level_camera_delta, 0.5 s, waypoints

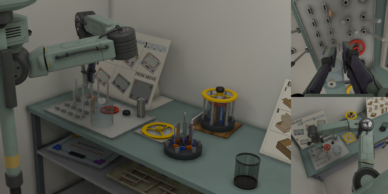R -225 680 1887, 1 100 0, 79 0 62, 13. Camera 827, 1 37 93, 100 -2 0

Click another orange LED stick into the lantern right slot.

R434502546501494500500
